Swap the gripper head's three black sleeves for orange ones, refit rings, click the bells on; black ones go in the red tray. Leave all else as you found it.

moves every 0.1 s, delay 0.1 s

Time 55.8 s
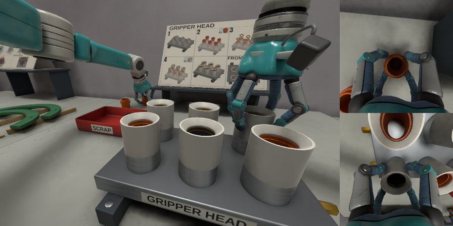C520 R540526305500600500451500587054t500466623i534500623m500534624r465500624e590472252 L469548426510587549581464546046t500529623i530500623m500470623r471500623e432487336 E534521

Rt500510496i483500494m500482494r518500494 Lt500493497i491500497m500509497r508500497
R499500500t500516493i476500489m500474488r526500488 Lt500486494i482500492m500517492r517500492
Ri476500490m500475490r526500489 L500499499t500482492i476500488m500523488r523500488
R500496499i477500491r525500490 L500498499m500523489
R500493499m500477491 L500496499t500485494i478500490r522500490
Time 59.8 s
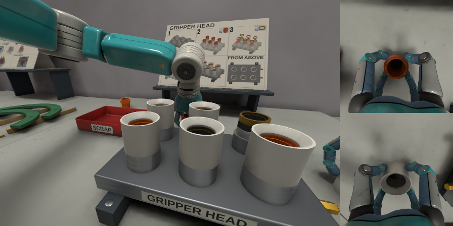C520 R583548290500600500451500587052t500467623i532500623m500533623r466500623e618485227 L517548356510586549581464546041t500527622i528500622m500472622r473500622e441487337 E534521

R499488499t500498500i502500500m500502500r498500500
R500483499t500497500i503500500m500503500r497500500
R500476499t500496500i504500500m500503500r497500500
R498470500t500490500i510500500m500510500r492500500
R487466504t500492500m500509500e495479509
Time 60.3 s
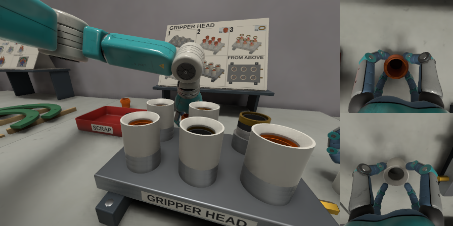C520 R583540290500600500451500587061t500463623i536500623m500537623r462500623e618482227 L517548356510586549581464546041t500527622i528500622m500472622r473500622e441487337 E534521

R475464508m500507500e488479517
R464466511
R458470514i502500500m500501500
R454473515
R453475515
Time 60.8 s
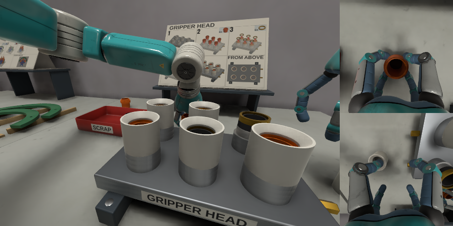C520 R566523296500600500451500587075t500456623i544500623m500545623r456500623e611472237 L517547356510586549581464546041t500527622i528500622m500472622r473500622e441487337 E534521

R452478515
R454483515
R460492513
R471503509
R484511505
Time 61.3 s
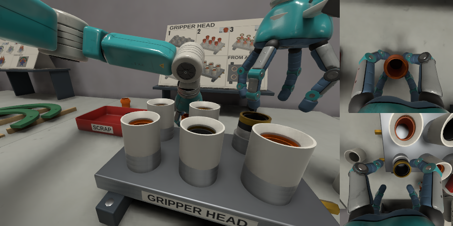C520 R542515304500600500451500587075t500456623i545500623m500545623r456500623e592467250 L518547356510586549581464546041t500527622i528500622m500472622r473500622e441487337 E534521

R495514501 Lt500486495i478499490m499523489r521499490
R500513499e500505501
R500510499e502503499
R500506500
R500503500
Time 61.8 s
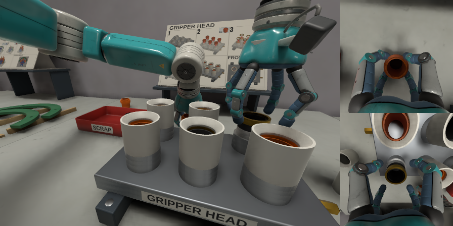C520 R540522305500600500451500587075t500456623i545500623m500545623r456500623e589470252 L517547356510586549581464546041t500527622i528500622m500472622r473500622e441486337 E534521

hold
hold
hold
Rt500508501i492500500m500492500r508500500 Lt500493498i488500496m500512496r511500496
Rt500512501i488500500m500488500r512500500 Lt500499500i499500500m500501500r501500500
